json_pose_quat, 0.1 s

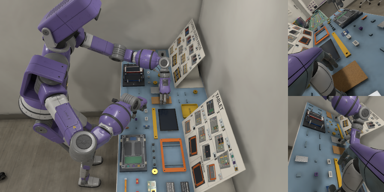R 417 -110 122, -1 1 -100, 49 87 0, 36, tips 15 11 112, 15 82 114, 6 43 74, -10 40 66. L 565 71 29, 0 0 -100, -1 100 0, 65, tips 15 -7 124, 23 -87 126, 6 -87 125, -10 -40 66. Base. Camera 429 -907 1112, 2 68 -74, 100 -2 0
{"right": {"position": [0.417, -0.110, 0.122], "rotation": [0.003, -0.255, -0.967, -0.002], "gripper": 0.036, "thumb": [0.015, 0.011, 0.112], "index": [0.015, 0.082, 0.114], "middle": [0.006, 0.043, 0.074], "ring": [-0.010, 0.040, 0.066]}, "left": {"position": [0.565, 0.071, 0.029], "rotation": [0.000, 0.005, -1.000, -0.001], "gripper": 0.065, "thumb": [0.015, -0.007, 0.124], "index": [0.023, -0.087, 0.126], "middle": [0.006, -0.087, 0.125], "ring": [-0.010, -0.040, 0.066]}, "base": [0.000, 0.000, 0.000]}

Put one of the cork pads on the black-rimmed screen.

{"right": {"index": [0.015, 0.082, 0.113], "ring": [-0.010, 0.040, 0.065]}, "left": {"position": [0.564, 0.071, 0.014], "rotation": [-0.001, 0.003, -1.000, -0.001], "gripper": 0.066, "middle": [0.006, -0.086, 0.125]}}
